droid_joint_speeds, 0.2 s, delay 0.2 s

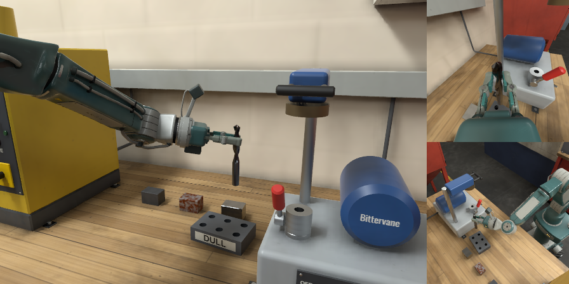R joints -4 25 95 84 -59 119, 645 -131 1139, 55 -82 -18, -83 -55 -1, 15. Camera 76 -423 1315, 82 50 -27, 52 -85 -1

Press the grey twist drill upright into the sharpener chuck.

[0.31, 0.07, -0.20, 0.20, -0.24, -0.16, 1.00]
